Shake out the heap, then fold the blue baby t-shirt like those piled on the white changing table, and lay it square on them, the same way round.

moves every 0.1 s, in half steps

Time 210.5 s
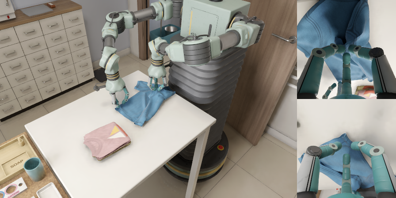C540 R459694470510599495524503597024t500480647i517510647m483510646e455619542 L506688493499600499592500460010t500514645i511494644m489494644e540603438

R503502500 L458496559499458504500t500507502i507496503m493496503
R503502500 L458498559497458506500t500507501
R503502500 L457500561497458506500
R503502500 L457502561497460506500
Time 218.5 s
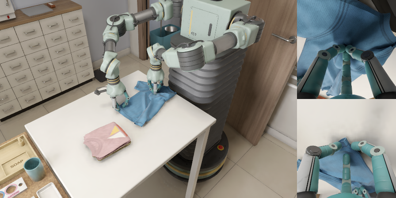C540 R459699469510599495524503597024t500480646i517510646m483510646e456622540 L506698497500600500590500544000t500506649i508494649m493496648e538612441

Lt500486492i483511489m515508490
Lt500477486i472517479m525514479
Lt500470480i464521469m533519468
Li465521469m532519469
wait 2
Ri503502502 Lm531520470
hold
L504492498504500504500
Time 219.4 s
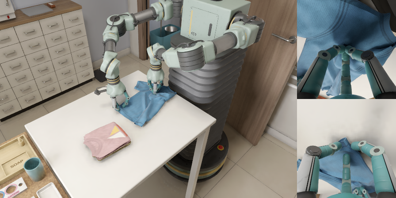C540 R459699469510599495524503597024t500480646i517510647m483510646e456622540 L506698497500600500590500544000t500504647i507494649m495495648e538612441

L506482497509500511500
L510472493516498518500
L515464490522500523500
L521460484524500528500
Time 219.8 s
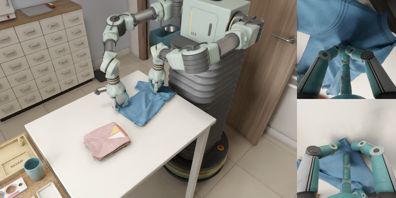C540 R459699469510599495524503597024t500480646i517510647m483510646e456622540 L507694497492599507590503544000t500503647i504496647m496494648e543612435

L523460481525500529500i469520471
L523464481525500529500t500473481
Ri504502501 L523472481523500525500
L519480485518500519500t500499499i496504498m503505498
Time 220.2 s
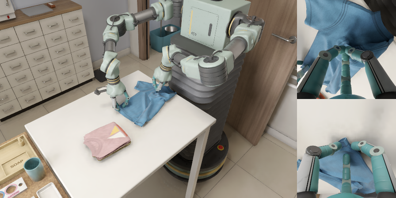C540 R459699469510599495524503597024t500480646i517510647m483510646e456622541 L509688494477595522588511545000t500503647i505495648m495495648e556616422

hold
Lt500497498i495505497m505505497
Lt500494496i492505495m507505495
Lt500494497i493505496
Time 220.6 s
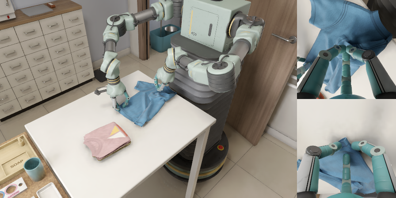C540 R459699469510599495524503597025t500480646i518510646m483510646e456622540 L511687493473593526588513546000t500506648i506496648m494496648e562618419

Lt500495497i493504496m506505496
L501498501t500495498i494504497m506504497
Ri503501502 Lt500496498i495503497m505504497
hold
hold
hold
Lm506504497
Ri502501501
hold
hold
Li495503497
Lt500496498
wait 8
Li495502497
hold
hold
Lt500496497i494503496m506504496
hold
Li493503496
L501498501497502500500t500497498i494503497
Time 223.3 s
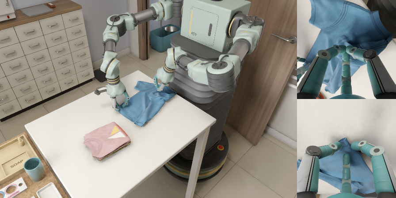C540 R459699469510599495524503597024t500480646i517510647m483510646e456622540 L511687493473593526588513546000t500507647i507496647m494496648e561618419

L499498504494508500500t500502499i500500498m500500498
L496498504490516499500t500508500i506496500m494497499
L495498506489520498500t500510500i508494500m492495500
L495500506487522496500i507495500m493496500
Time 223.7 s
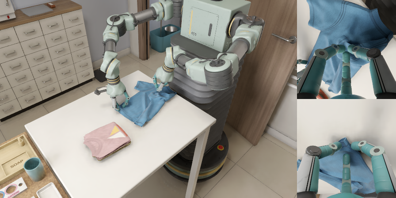C540 R459699469510599495524503597024t500480646i517510647m483510646e456622540 L510687493475594523591514539009t500514647i511493647m490493647e559616420

L493500507486524495500i504498500
L493502507486528495500t500501500e468488522
L492502506483530495500e467490524
L493504507484532493500t500499500
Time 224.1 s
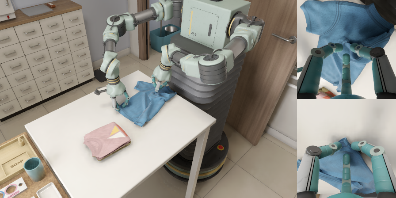C540 R459699469510599495524503597024t500480646i517510647m483510646e456622541 L509688494481596519596514524018t500517647i514491647m486491647e554614424

L490504507483534492500i499501500m500501500
L490504507483536492500
L492508506483536492500t500499500
L492508506483536492500
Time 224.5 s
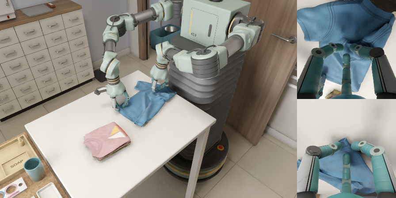C540 R459699469510599495524503597024t500480646i517510647m483510646e456622541 L507689495488599512599512503016t500516647i514492647m486492647e548611429

L492510506486534492500
L492510506486534492500
L493512504487534491500
L494516503487534491500
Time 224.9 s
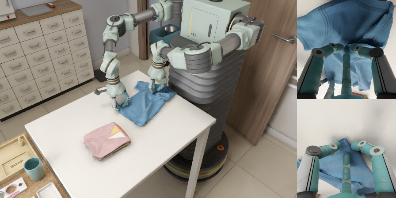C540 R459699469510599495524503597024t500480646i517510647m483510646e456622541 L506691496494600507599507485016t500516647i513492647m486492647e542611435

L493518502488530489500
L496526502491522492500
L499536501
L501538501
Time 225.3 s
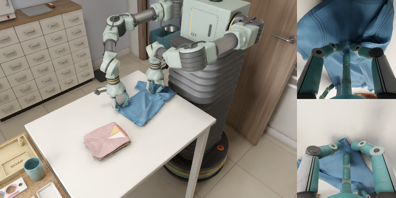C540 R459699469510599495524503597024t500480646i517510647m483510646e456622541 L505696496500600500595500469016t500516647i513492647m486492647e539613439

L503526500
hold
Ri503501501
L504500501500500500500i501500500
hold
Lt500497500i497502500m503501500
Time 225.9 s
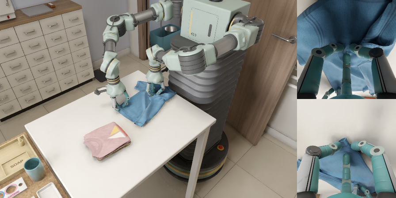C540 R459699469510599495524503597024t500480646i517510646m483510646e456622541 L505699496500600500595500468015t500516647i514492646m486492646e539615440

Lt500495500i496502500m504502500
hold
Lt500495500i496503500m504502500
L501498501t500495500i496503500m504502500
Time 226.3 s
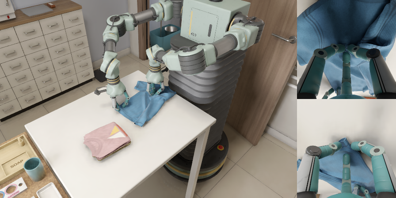C540 R459699469510599495524503597024t500480646i517510646m483510646e456622541 L505699496500600500595500468008t500512647i510494647m490494646e539615440

Lt500495500i496503500m504502500
Lt500495500i495503500m504503500
Ri503502502 L503500500t500494499i494504499m505503499
Lt500498499i493504499m506504499
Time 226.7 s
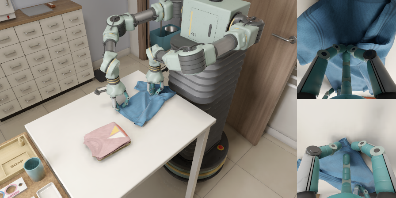C540 R459699469510599495524503597024t500480646i517510646m483510646e456622541 L505699496500600500595500468003t500509648i508495649m492495648e539615440

Li497502498m505503499
Lt500487493i485509490m514508491
Lt500477487i474515480m525514481
Lt500470480i466519469m533519469
Lm533519471
Lt500472481i467519470m532519471
hold
hold
hold
hold
hold
Ri504502501
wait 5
L504494501503494503500
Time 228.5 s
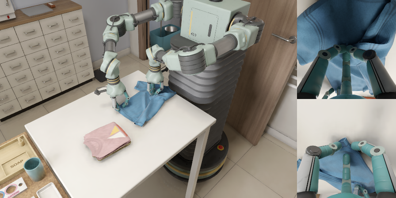C540 R459699469510599495524503597024t500480646i518510646m483510646e456622541 L505699496500600500595500468000t500507647i507496648m493495648e539615440

L506486500507488507500
L508480500512480511500
L510474498515476514500
Ri503501502 L511472497516472515500
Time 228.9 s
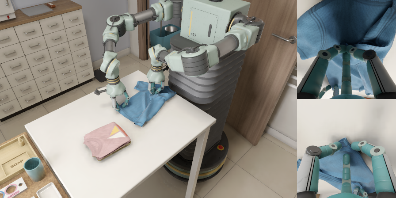C540 R459699469510599495524503597024t500480646i517510646m483510646e456622541 L505697496496600504597505475000t500507647i507496648m493496648e542615436

L513470495519470518500
L515470495522470518500e554518452
L520470494523472516500
L521474492523474516500
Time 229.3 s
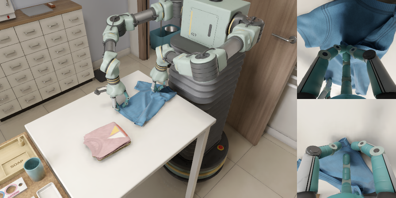C540 R459699469510599495524503597024t500480646i517510647m483510646e456622541 L507692495484598515598517494000t500507647i507496648m493496648e550616428

L521476489522476515500
L520480491520478513500
L518482489517482511500i470516473m529518473
L514488494
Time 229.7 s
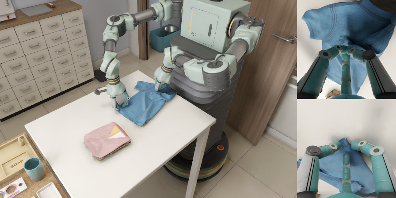C540 R459699469510599495524503597024t500480646i517510647m483510646e456622541 L510688494475594524597524510000t500505647i505498646m496496646e559619421

L508494497506494503500i469517473
hold
hold
Ri503501501
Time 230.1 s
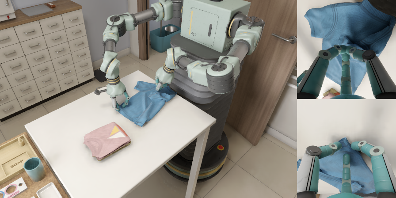C540 R459699469510599495524503597024t500480646i517510647m483510646e456622541 L510688493473593526596525513000t500505647i506498647m496495647e561620419

Lt500480487i474514480m523516480
L501498501499502499500t500484489i478511483m519514483
L499498501494506497500t500499495i494502493m504505493
L494498503491508495500t500515499i512491499m486495499
L494498503487510493500t500520500i518487501m480491501
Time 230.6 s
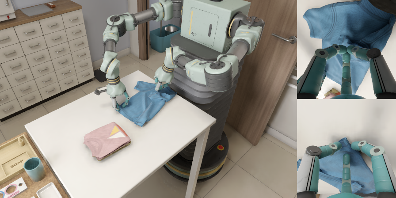C540 R459699469510599495524503597024t500480646i518510647m483510646e456622541 L510688493475594524597523509008t500513645i510494644m490495644e560619420

L493500504487512491500t500519501m482491502
L493500504486514492500t500510501
L492504503485516489500m497498500
L492506503485518489500i501500500
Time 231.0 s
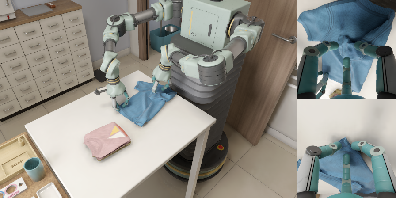C540 R459699469510599495524503597024t500480646i517510647m483510646e456622541 L509689493482597517598518500039t500528646i524485647m476487646e554615424

L492508503484518488500t500499500
L492508503484520488500
L493510502483520486500m501500500
L493510502484520488500i499501500
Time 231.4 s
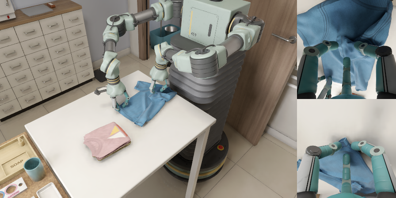C540 R459699469510599495524503597024t500480646i517510647m483510646e456622541 L507691494490599510599511487038t500527646i524486647m476487646e548612429

L493512502484520488500t500499500m501500500
L493514502487522488500i499501500
L494518500487520488500
L496520502490518490500
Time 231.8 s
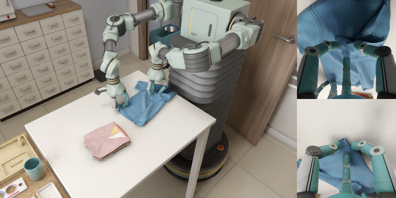C540 R459699469510599495524503597024t500480646i517510647m483510646e456622541 L506693493498600502597502475036t500526646i523487647m477487646e542611435

L499526501493512493500
L501532501
L503532500
hold
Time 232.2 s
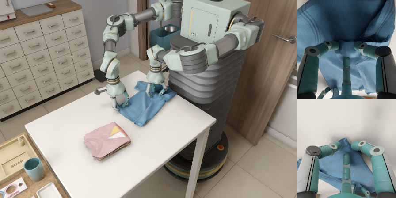C540 R459699469510599495524503597024t500480646i517510647m483510646e456622541 L506699494500600500596500471036t500526646i523487647m477487646e540614438

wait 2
Ri503502501
Lt500497501i496502500m503501501
Lt500496501i495503500m503502501
L503500500t500496500m504502500
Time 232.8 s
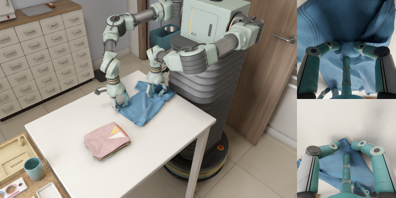C540 R459699469510599495524503597024t500480646i518510646m483510646e456622541 L506699493500600500596500471031t500524647i520488647m479488647e540614438

Lt500494500i495503500m504503500
Lt500494500i495503500m505503500
Lt500495500i495503500
Lt500494500i495503500m505503500
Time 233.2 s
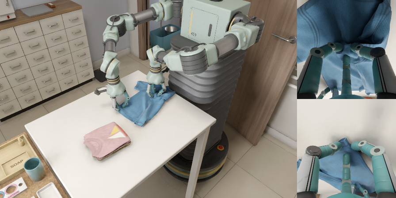C540 R459699469510599495524503597024t500480646i518510646m483510646e456622541 L506699493500600500596500471020t500518647i515491647m484491647e540614438

Lt500494500i495503500m505503500
Lt500494500i495503500m505503500
Ri502502501 Lt500494499i494503499m505503499
Lt500494499i494504499m506503499
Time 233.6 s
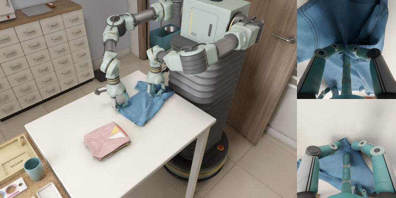C540 R459699469510599495524503597024t500480646i518510646m483510646e456622541 L506699493500600500596500471010t500512647i511494648m487493647e540614438

Lt500494499i494504499m506503499
Lt500499500i494504499m506504499
Lt500498499i496503498m503502498
Lt500488494i484509490m515509491
Ri502501502 Lt500478488i474515480m526515481
Rt500501500 Lt500472482i467519471m532519473
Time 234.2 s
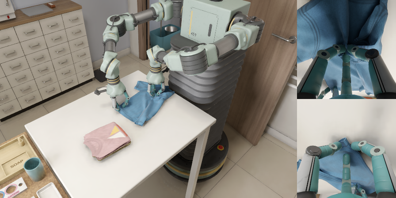C540 R459699469510599495524503597024t500480646i517510646m483510646e456622541 L506699493500600500596500471004t500510647i508495648m491494647e540614438

hold
hold
hold
hold
Ri503502501
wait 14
L503496500503496503500
L506488500507490507500
L507480498512484511500
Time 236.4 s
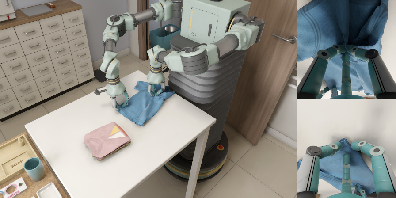C540 R459699469510599495524503597023t500481646i517510647m483510646e456622541 L506698493499600502597502474003t500509647i507495648m492494647e541614437

L510474498513482515500
L510472498512482514500t500474483
L510476498512484511500
hold
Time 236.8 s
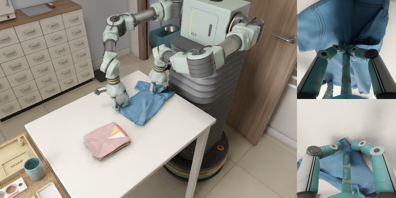C540 R459699469510599495524503597024t500481646i517510647m483510646e456622541 L507694493492599508598510483003t500509647i507495648m492494647e545613432

L504490498
hold
L501496501
hold
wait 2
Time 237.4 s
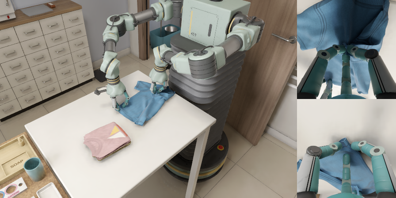C540 R459699469510599495524503597024t500481646i517510647m483510646e456622541 L507694493490599510598511485003t500509647i507495648m492494647e547613430

L507492498504494504500
L510488495509490508500
L514484494513486512500e545520460
L515482492517484514500
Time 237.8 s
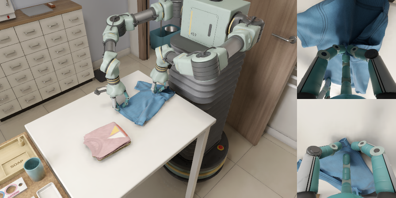C540 R459699469510599495524503597023t500481646i517510647m483510646e456622541 L508692493487598513598515490003t500509647i507495648m492494647e550614428

L518480492519484515500
L518480492519482515500
L520480491520482516500
L521480489523482516500
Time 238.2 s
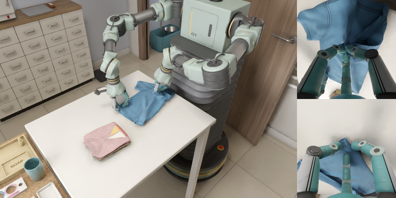C540 R459699469510599495524503597024t500481646i517510647m483510646e456622541 L510689492477595522597523502003t500509647i507495648m492494647e559618420

L525478488526484519500
L528478488528484520500m530519474
Ri503501501 L532478486530484523500
L533478485533486523500
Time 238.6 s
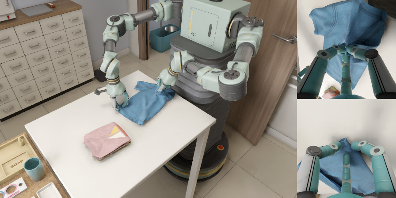C540 R459699469510599495524503597024t500481646i517510647m483510646e456622541 L513686490465587533593532515003t500509647i507495648m492494647e574625413

L536480482535486524500
L538482480535488524500
L538486480533490526500
L538488480533490526500
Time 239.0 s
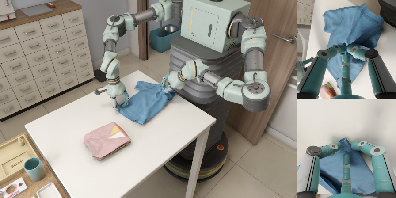C540 R459699469510599495524503597024t500481646i518510647m483510646e456622541 L519683486451574547587540529003t500509647i507495648m492494647e595633408

Ri502501501 L536490479533492526500
L536492479532494524500
L535494478530496523500
L535496480528496523500
